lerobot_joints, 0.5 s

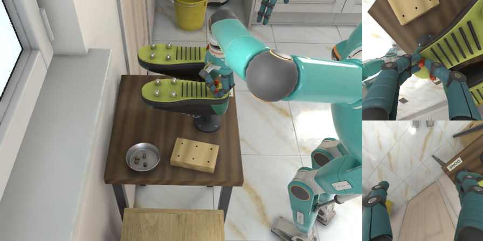R joints 115 44 -64 104 103 -100 -2, 420 -17 260, 0 0 -100, 0 100 0, 126, tips 0 -75 146, 12 74 147, -12 74 147. L joints -26 123 44 119 -70 71 42, 386 336 175, -1 0 -100, 100 -2 -1, 5, tips 0 11 145, 12 -10 147, -12 -10 146. Torso joints 425. Base. Camera -38 994 971, 41 -48 -77, -76 -65 1
{"right_j1.pos": 115.3, "right_j2.pos": 43.7, "right_j3.pos": -64.4, "right_j4.pos": 104.0, "right_j5.pos": 103.2, "right_j6.pos": -99.5, "right_j7.pos": -2.2, "right_grip.pos": 100, "right_thumb_x.pos": 0.0, "right_thumb_y.pos": -74.9, "right_thumb_z.pos": 145.6, "right_index_x.pos": 11.5, "right_index_y.pos": 73.6, "right_index_z.pos": 146.7, "right_middle_x.pos": -11.5, "right_middle_y.pos": 73.6, "right_middle_z.pos": 146.7, "left_j1.pos": -26.4, "left_j2.pos": 122.6, "left_j3.pos": 44.2, "left_j4.pos": 119.0, "left_j5.pos": -70.1, "left_j6.pos": 71.2, "left_j7.pos": 41.7, "left_grip.pos": 4, "left_thumb_x.pos": 0.0, "left_thumb_y.pos": 11.5, "left_thumb_z.pos": 145.2, "left_index_x.pos": 11.5, "left_index_y.pos": -10.0, "left_index_z.pos": 147.4, "left_middle_x.pos": -11.5, "left_middle_y.pos": -10.3, "left_middle_z.pos": 146.4, "t1.pos": 424.9, "forward.pos": 0.0, "left.pos": 0.0, "turn_left.pos": 0.0}

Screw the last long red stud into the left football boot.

{"right_j1.pos": 115.2, "right_j2.pos": 43.6, "right_j3.pos": -64.5, "right_j4.pos": 104.0, "right_j5.pos": 103.2, "right_j6.pos": -99.5, "right_j7.pos": -2.2, "right_grip.pos": 100, "right_thumb_x.pos": 0.0, "right_thumb_y.pos": -74.9, "right_thumb_z.pos": 145.6, "right_index_x.pos": 11.5, "right_index_y.pos": 73.6, "right_index_z.pos": 146.8, "right_middle_x.pos": -11.5, "right_middle_y.pos": 73.6, "right_middle_z.pos": 146.8, "left_j1.pos": -29.8, "left_j2.pos": 121.8, "left_j3.pos": 48.0, "left_j4.pos": 119.4, "left_j5.pos": -71.1, "left_j6.pos": 71.5, "left_j7.pos": -12.1, "left_grip.pos": 0, "left_thumb_x.pos": 0.0, "left_thumb_y.pos": -1.6, "left_thumb_z.pos": 139.1, "left_index_x.pos": 11.5, "left_index_y.pos": 2.5, "left_index_z.pos": 141.2, "left_middle_x.pos": -11.5, "left_middle_y.pos": -1.3, "left_middle_z.pos": 142.4, "t1.pos": 425.5, "forward.pos": -0.1, "left.pos": 0.0, "turn_left.pos": 0.0}
